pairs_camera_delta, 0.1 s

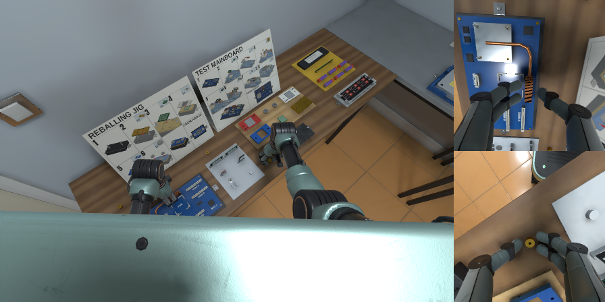R 191 39 928, 0 44 90, -99 15 -7, 21, tips 0 -20 145, 12 19 147, -12 19 147. L -224 166 797, -3 46 89, -62 -70 35, 24, tips 0 21 145, 12 -20 147, -12 -20 146. Base. Camera 872, 0 -43 -90

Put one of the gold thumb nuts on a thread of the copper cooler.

R: position x=+0 y=+1 z=+3 rotation rx=+0.1 ry=+0.0 rz=+0.0 grip=+1 thumb thumb_x=+0 thumb_y=-1 thumb_z=+0 index index_x=+0 index_y=+0 index_z=+0 middle middle_x=+0 middle_y=+0 middle_z=+0 | L: position x=+0 y=+0 z=+0 grip=+1 thumb thumb_x=+0 thumb_y=+0 thumb_z=+0 index index_x=+0 index_y=+0 index_z=+0 middle middle_x=+0 middle_y=+0 middle_z=+0 | base forward=+0 left=+0 turn_left=+0.0
